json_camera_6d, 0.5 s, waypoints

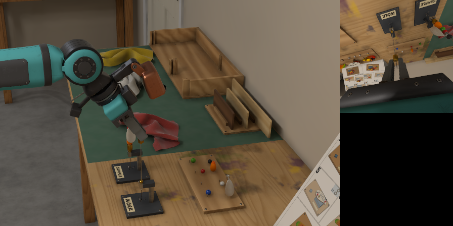R -67 45 1281, 54 68 49, -23 -44 87, 13. Camera 826, 1 -89 -45
{"arm": {"position": [-0.067, 0.045, 1.281], "rotation": [-0.810, 0.580, 0.084, -0.227, -0.442, 0.868], "gripper": 0.013}}

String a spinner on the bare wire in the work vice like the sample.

{"arm": {"position": [-0.068, 0.115, 1.316], "rotation": [-0.810, 0.580, 0.084, -0.226, -0.442, 0.868], "gripper": 0.008}}
